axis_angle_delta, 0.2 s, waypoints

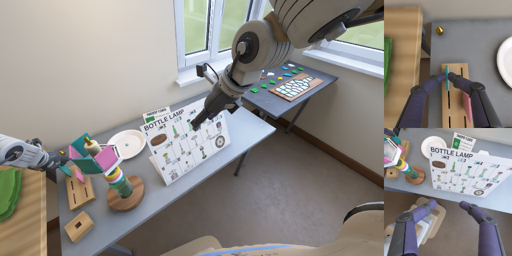R 380 -166 390, 38 17 -91, 42 -91 0, 46, tips 0 -31 146, 0 31 147. L 615 388 105, 45 14 -88, 28 -96 0, 0, tips 0 6 145, 0 -9 146. Base. Head -20 45. Camera 99 -27 677, 66 -24 -71, -34 -94 0

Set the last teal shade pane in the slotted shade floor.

right position: 0.0 0.0 0.0; gripper: 4.6; thumb: 0.0 0.0 0.0; index: 0.0 0.1 0.0
left position: 0.2 -1.1 3.8; rotation: -1.00 -0.06 0.00 1.1; thumb: 0.0 -1.0 -0.5; index: 0.0 1.5 -0.7
base: 0.0 0.0 0.0
head: 0.1 0.0
